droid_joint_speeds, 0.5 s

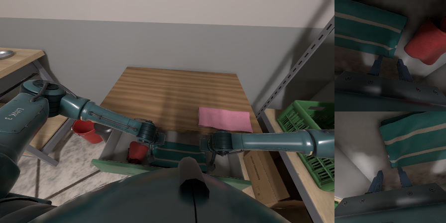R joints 72 37 -113 110 -141 64 -88, 417 -143 720, 34 -1 -94, -1 100 -2, 40. L joints 76 32 -118 110 41 -63 98, 413 120 724, 34 0 -94, -1 100 0, 40. Torso joints 367. Base. Camera 108 12 1294, 67 10 -73, 15 -99 0

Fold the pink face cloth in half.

[0.44, 0.20, 0.23, 0.30, 0.97, 0.31, -0.38, 0.63, 0.46, 0.22, 0.22, 0.31, 0.99, -0.24, -0.43, 0.63, -0.001, 0.000, 0.000, 0.000]
